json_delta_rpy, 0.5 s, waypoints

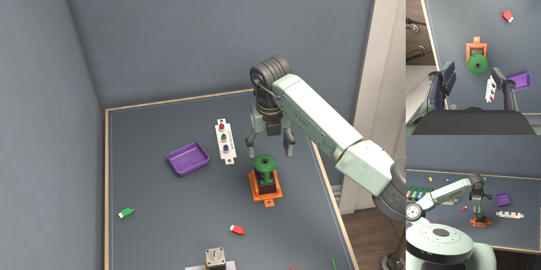R 639 -72 152, 0 0 -100, 100 -7 0, 76. Base. Camera 894 790 1190, -7 -67 -74, -98 19 -8

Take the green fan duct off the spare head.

{"arm": {"position": {"x": 11.0, "y": -3.1, "z": -50.5}}}
